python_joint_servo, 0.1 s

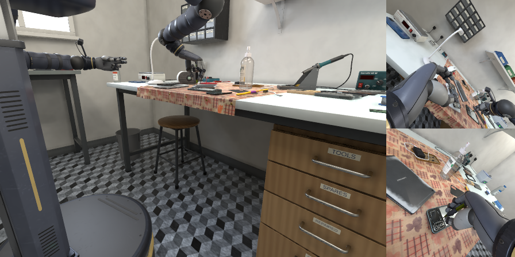R joints 61 27 -89 93 26 -107 125, 549 -187 817, 9 -13 -99, 50 -85 15, 8, tips 15 36 124, 24 60 126, 6 59 125, -10 40 66, -21 39 60. L joints -17 27 7 103 120 -36 -3, 471 230 904, 29 -96 0, -96 -29 0, 35, tips 15 -22 124, 24 -72 125, 6 -72 125, -10 -40 66, -22 -39 59. Torso joints 703. Base. Camera -283 -670 856, 82 49 -29, 52 -86 0
right.servo_j([1.064, 0.468, -1.545, 1.616, 0.457, -1.872, 2.186])
right.gripper.move(0.008)
right.move_thumb(0.015, 0.036, 0.124)
right.move_index(0.024, 0.060, 0.126)
right.move_middle(0.006, 0.059, 0.125)
right.move_ring(-0.010, 0.040, 0.066)
right.move_little(-0.021, 0.039, 0.060)
left.servo_j([-0.289, 0.464, 0.121, 1.802, 2.091, -0.632, -0.052])
left.gripper.move(0.035)
left.move_thumb(0.015, -0.022, 0.124)
left.move_index(0.024, -0.072, 0.125)
left.move_middle(0.006, -0.072, 0.125)
left.move_ring(-0.010, -0.040, 0.066)
left.move_little(-0.022, -0.039, 0.059)
torso.move(0.703)
base.move(0.000, 0.000, 0.000)

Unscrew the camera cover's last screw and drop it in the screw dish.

right.servo_j([1.060, 0.468, -1.547, 1.609, 0.459, -1.865, 2.185])
right.gripper.move(0.000)
right.move_thumb(0.016, 0.043, 0.122)
right.move_index(0.023, 0.053, 0.124)
right.move_middle(0.006, 0.053, 0.124)
right.move_ring(-0.010, 0.040, 0.064)
right.move_little(-0.021, 0.039, 0.058)
left.servo_j([-0.287, 0.465, 0.120, 1.801, 2.089, -0.631, -0.051])
left.move_thumb(0.016, -0.022, 0.124)
left.move_index(0.024, -0.071, 0.125)
left.move_little(-0.021, -0.039, 0.059)
